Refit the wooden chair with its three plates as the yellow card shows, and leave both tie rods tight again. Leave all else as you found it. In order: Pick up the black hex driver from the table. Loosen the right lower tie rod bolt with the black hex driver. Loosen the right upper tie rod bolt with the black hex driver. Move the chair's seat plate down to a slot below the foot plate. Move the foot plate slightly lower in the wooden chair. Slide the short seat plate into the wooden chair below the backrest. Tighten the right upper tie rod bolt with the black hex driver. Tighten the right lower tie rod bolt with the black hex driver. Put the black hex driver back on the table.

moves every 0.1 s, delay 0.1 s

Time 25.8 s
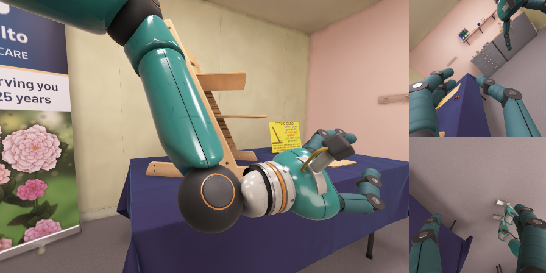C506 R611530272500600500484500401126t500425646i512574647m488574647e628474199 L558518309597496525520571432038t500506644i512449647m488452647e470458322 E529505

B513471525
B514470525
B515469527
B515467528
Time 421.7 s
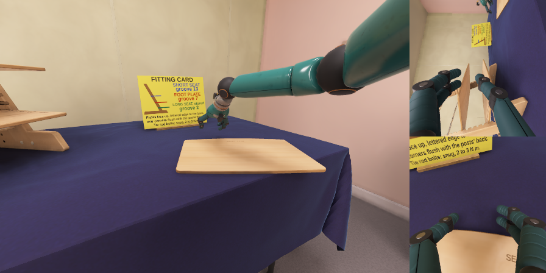C517 R505546433479571567596504527068t500457645i512542647m488542646e568493339 L391508253509501600495600500025t500504652i512462647m488462647e407493124 E454517

hold
hold
hold
hold
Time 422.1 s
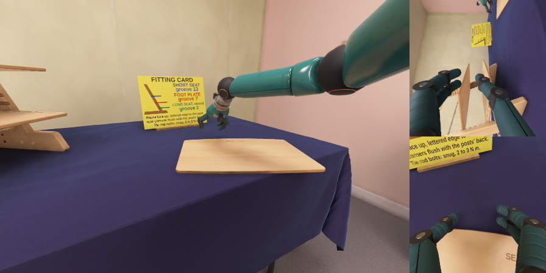C517 R505546433479571567596504527068t500457645i512542647m488542646e568493339 L391508253509501600495600500025t500504652i512462647m488462647e406493124 E454517

E500502
E500512
E500520
E500520
hold
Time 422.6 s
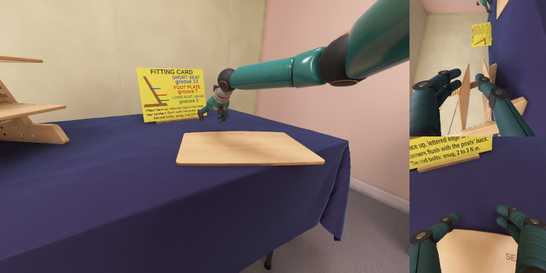C520 R505545433479571567596504527068t500457645i512542647m488542646e568492339 L391506253509501600495600500025t500504652i512462647m488462647e406492124 E454520

hold
hold
hold
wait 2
R502503501500501501500
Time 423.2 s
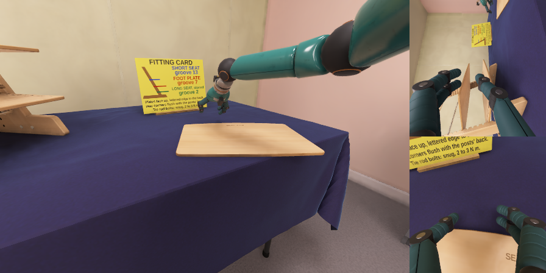C522 R505544433479571567596504527068t500457645i512542647m488542646e568491339 L391506253509501600495600500025t500504652i512462647m488462647e407491124 E454522

R504506502499502502500
R506511502499503503500
R506514502499503503500
R505515502499503502500
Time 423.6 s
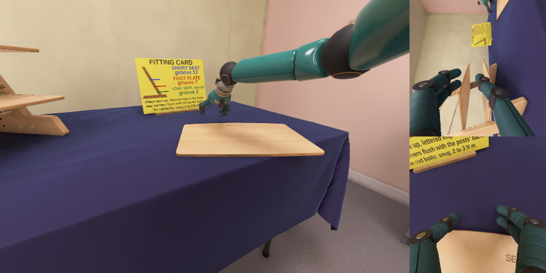C522 R507548434478571567597507524068t500457645i512542647m488542646e568493339 L391506253509501600495600500025t500504652i512462647m488462647e407491124 E454522

R503512502500502502500
R501509501
R500505500
R500503500
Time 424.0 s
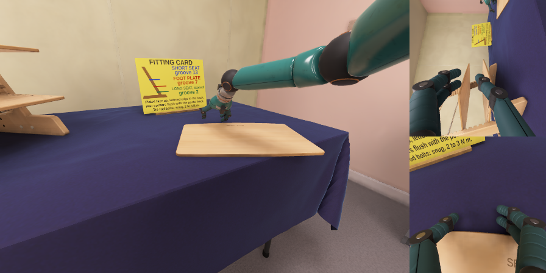C522 R508552434478571567597509521068t500457645i512542647m488542646e567496338 L391506253509501600495600500025t500504652i512462647m488462647e406491124 E454522

hold
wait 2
R500501500
R500502500
hold
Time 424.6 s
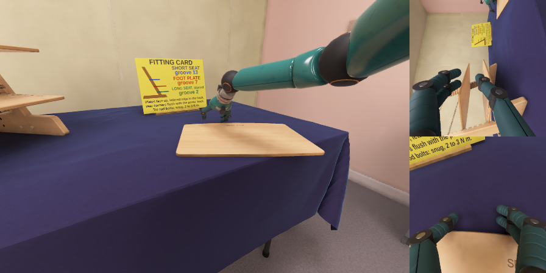C522 R508553434478571567597509522068t500457645i512542647m488542646e567496338 L391506253509501600495600500025t500504652i512462647m488462647e406491124 E454522

hold
hold
R500501500
R500502500
R500502500
